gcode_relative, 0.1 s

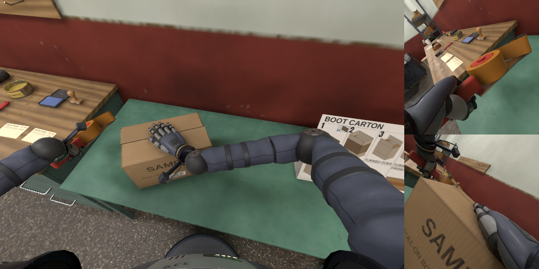R 481 145 912, 34 30 -89, 68 57 46, 27, tips 50 106 74, 28 143 98, 5 152 104, -17 144 98, -40 123 85. L 467 497 888, 14 -7 -99, -55 -83 -2, 0, tips 23 -54 112, 21 -43 90, 5 -33 83, -7 -26 76, -18 -27 75. Base. Head 0 52. Camera 124 1 1462, 62 0 -79, 0 -100 0

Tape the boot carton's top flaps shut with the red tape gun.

T1 G91 G1 X0.0 Y-0.3 Z-1.0 A-0.2 B0.1 C0.1 S23.4
T1 M100 (ring) -1.2 0.9 -0.5
T2 G91 G1 X18.4 Y-15.9 Z11.3 A0.9 B-2.0 C-3.4 S0.0
T2 M100 (little) 0.4 0.2 -1.2
